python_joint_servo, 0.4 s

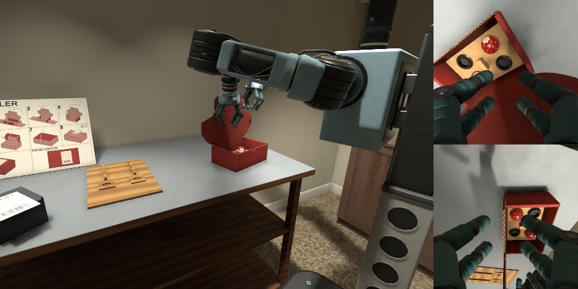R joints 103 34 -97 72 -68 86 38, 562 -148 228, -3 24 -97, -100 0 3, 35, tips 19 -25 131, 19 25 131, -19 26 131, -19 -25 131. L joints 106 34 -102 98 -80 77 119, 494 82 189, 10 -11 -99, 56 82 -4, 28, tips 18 22 131, 19 -22 132, -19 -22 131, -19 22 131. Torso joints 659. Base. Camera -123 757 385, 68 -67 -30, -70 -72 2
right.servo_j([1.799, 0.590, -1.693, 1.257, -1.185, 1.503, 0.660])
right.gripper.move(0.035)
right.move_thumb(0.019, -0.025, 0.131)
right.move_index(0.019, 0.025, 0.131)
right.move_middle(-0.019, 0.026, 0.131)
right.move_ring(-0.019, -0.025, 0.131)
left.servo_j([1.850, 0.585, -1.783, 1.717, -1.389, 1.339, 2.078])
left.gripper.move(0.028)
left.move_thumb(0.018, 0.022, 0.131)
left.move_index(0.019, -0.022, 0.132)
left.move_middle(-0.019, -0.022, 0.131)
left.move_ring(-0.019, 0.022, 0.131)
torso.move(0.659)
base.move(0.000, 0.000, 0.000)

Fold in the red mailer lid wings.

right.servo_j([1.798, 0.589, -1.694, 1.255, -1.185, 1.503, 0.659])
right.move_index(0.019, 0.026, 0.131)
right.move_ring(-0.019, -0.026, 0.131)
left.servo_j([1.819, 0.750, -1.671, 1.612, -1.273, 1.452, 1.175])
left.gripper.move(0.029)
